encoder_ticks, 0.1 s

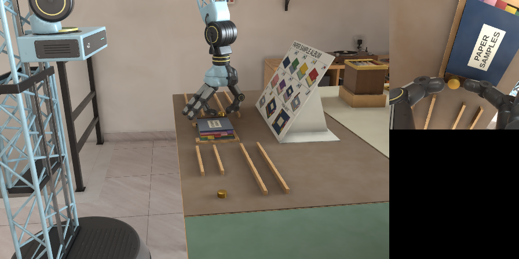R joints -14 50 -22 118 49 22 113, 615 -50 46, 0 -1 -100, -95 -32 0, 32, tips 0 -29 158, 30 125 157, 0 27 160, -30 125 157. Torso joints 665. Camera 526 -1330 448, -1 94 -34, 100 -1 -3
1891,2612,1792,3387,2603,2302,3339,32,0,-29,158,30,125,157,0,27,160,-30,125,157,665

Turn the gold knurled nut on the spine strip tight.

1946,2594,1859,3389,2487,2268,3100,32,0,-29,158,30,125,157,0,27,160,-30,125,156,665
